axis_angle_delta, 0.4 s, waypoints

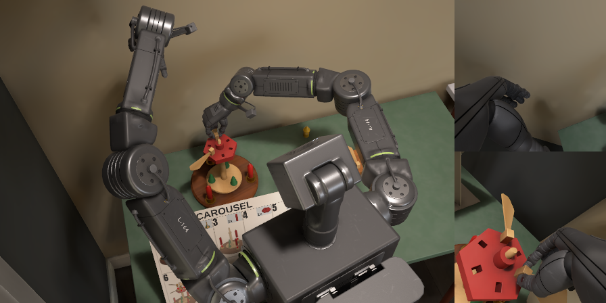R 585 -29 216, 0 1 -100, 20 98 1, 1, tips 14 30 104, 15 49 105, 6 38 53, -9 36 47, -18 35 43. L 581 101 587, 0 0 -100, -100 0 0, 81, tips 13 10 103, 18 -89 104, 3 -90 105, -11 -90 102, -24 -88 86. Base. Camera -310 340 1439, 54 -24 -80, -48 -87 -6

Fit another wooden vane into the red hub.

right position: -0.1 1.4 -0.1; rotation: 0.04 0.00 1.00 21.5; gripper: 0.0; thumb: 0.1 1.6 -0.6; index: 0.2 -1.7 -0.7; middle: 0.0 0.0 0.0; ring: 0.0 0.0 0.0; little: 0.0 0.0 0.0
left position: 0.0 0.0 0.0
base: 0.0 0.0 0.0
